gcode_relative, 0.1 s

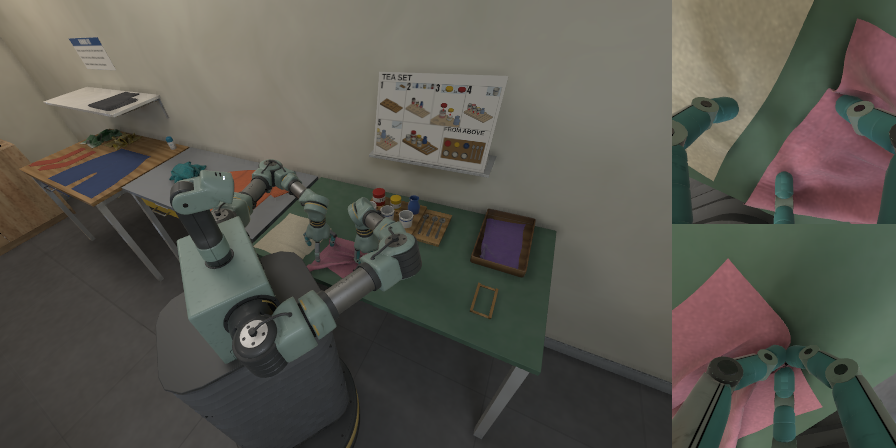R 464 63 35, 2 -8 -100, -65 -76 5, 4, tips 0 -6 147, 6 6 148, -13 8 144. L 340 254 19, -7 12 -99, 100 -2 -8, 90, tips 0 55 147, 44 -25 147, -47 -27 147. Base. Camera 104 -582 892, 27 70 -66, 88 -46 -13

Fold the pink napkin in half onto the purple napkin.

T1 G91 G1 X-0.1 Y0.7 Z1.2 A0.0 B0.0 C0.0 S0.0
T2 G91 G1 X-0.4 Y1.6 Z0.0 A0.0 B0.0 C0.0 S98.3
T2 M100 (thumb) 0.0 1.4 -1.0
T2 M100 (index) -3.9 2.2 0.0
T2 M100 (middle) 1.4 1.0 -0.2
